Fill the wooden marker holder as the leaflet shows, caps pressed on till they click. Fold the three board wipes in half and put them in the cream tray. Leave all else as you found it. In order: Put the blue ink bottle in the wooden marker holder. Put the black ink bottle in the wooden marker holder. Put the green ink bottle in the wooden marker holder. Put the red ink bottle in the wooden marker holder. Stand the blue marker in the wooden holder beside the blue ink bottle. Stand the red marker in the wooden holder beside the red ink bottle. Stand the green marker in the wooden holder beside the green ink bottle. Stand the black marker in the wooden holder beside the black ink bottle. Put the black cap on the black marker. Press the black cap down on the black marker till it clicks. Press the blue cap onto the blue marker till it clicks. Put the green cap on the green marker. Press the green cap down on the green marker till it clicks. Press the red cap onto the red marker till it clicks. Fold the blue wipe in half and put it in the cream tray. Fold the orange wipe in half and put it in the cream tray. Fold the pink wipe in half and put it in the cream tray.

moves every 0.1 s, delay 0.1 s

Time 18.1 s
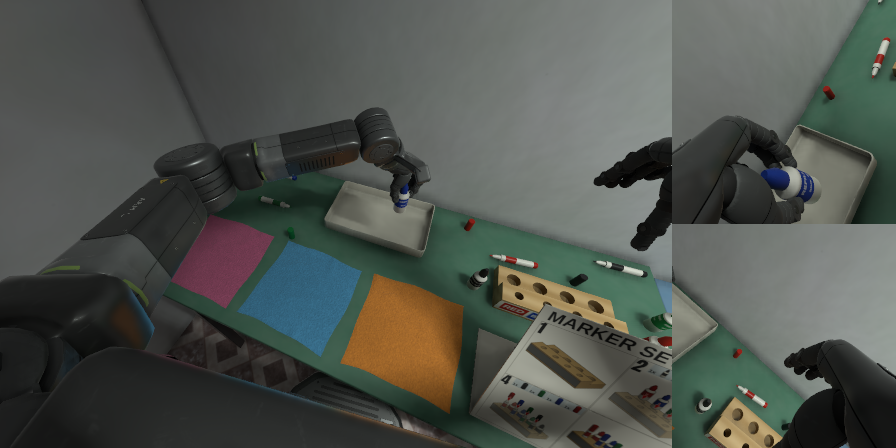C552 R601568310500600500524500597096t515488623i521606624m504606625r487607622l472604602e636561233 L542614362500600500419500442024t515475624i524435625m506436625r490457556l478458551e445568330 E514552

Lt502483496e499463505
Le502460504
L499499499e506461503
Le508462501
Le511463499
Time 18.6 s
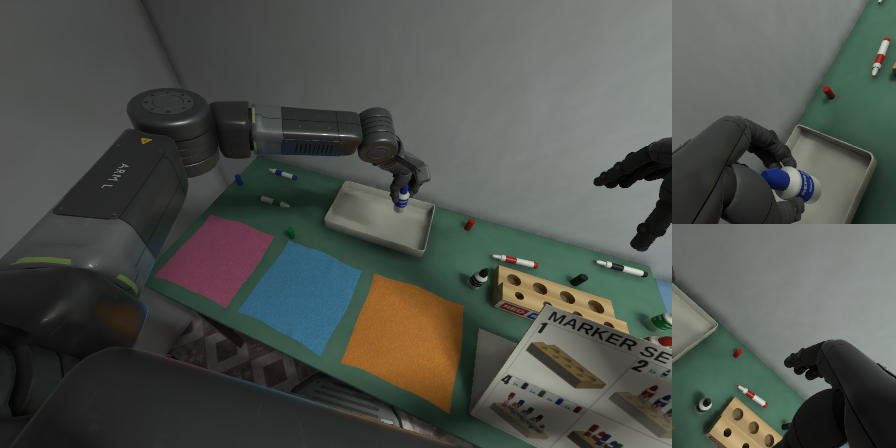C552 R601569310500600500524500597096t515488623i521606624m504606625r487607622l472604602e637561233 L542615362501600500419500442024t515475624i524435625m506436625r490457556l478458551e446550332 E514552

Le510465497
hold
hold
hold
hold
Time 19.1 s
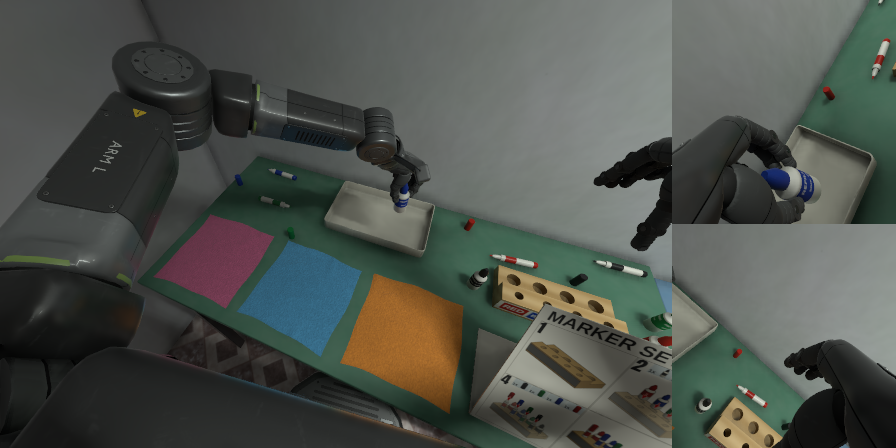C552 R601568310500600500524500597096t515488623i521606624m504606625r487607622l472604602e636561233 L542614362501600500419501442024t515475624i524435625m506436625r490457556l478458551e449540331 E514552

hold
hold
B500497499
B499490497
B498480495
B498471493
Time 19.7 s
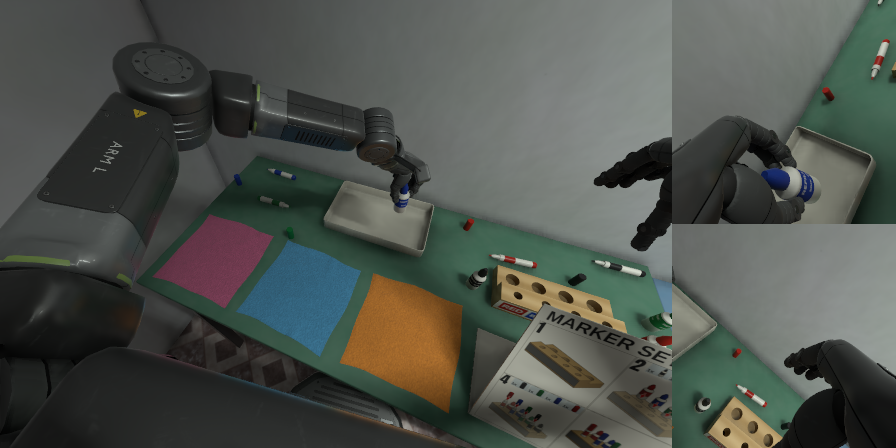C552 R602568310500600500524500597096t515488623i521606624m504606625r487607622l472604602e639561232 L543614362501600500419501442024t515475624i524435625m506436625r490457556l478458551e452541330 E514552

B497464491
B496457489
B495451488
B495446487
B495443486
